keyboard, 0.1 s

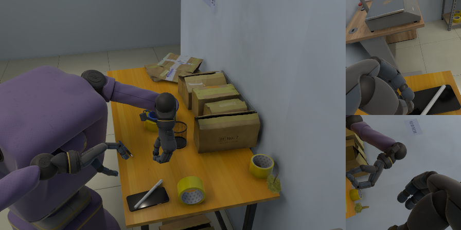R -163 646 678, 79 62 -3, 47 -56 68, 39, tips 17 13 106, 26 68 106, 7 68 106. L -62 767 831, -42 91 1, -54 -26 80, 0, tips 16 -31 105, 26 -38 98, 7 -38 98. Camera 940, 0 57 82, 100 1 0

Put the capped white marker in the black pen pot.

R> a4 f3 s21 e1 x1 L> a3 f11 s6 i3 q3 l1
